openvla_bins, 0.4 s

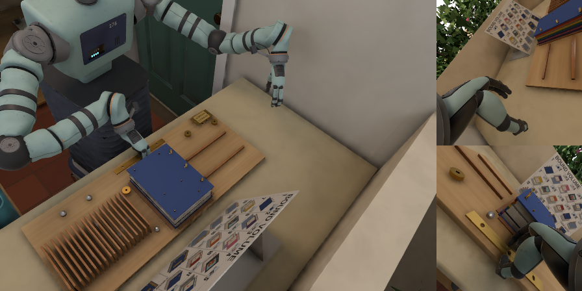R -256 37 1015, -10 62 78, 73 57 -37, 13, tips 14 20 90, 15 55 91, 5 37 63. L 182 -168 1039, -10 62 78, -19 -78 59, 60, tips 13 -3 104, 18 -76 105, 4 -76 105. Base. Camera 858, 10 -61 -78

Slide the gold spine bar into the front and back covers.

128 128 128 128 128 128 32 128 128 128 128 125 128 128 128 128 128 128 128 128 128 128 189 128 128 128 128 128 128 128 128 128 128 128 128
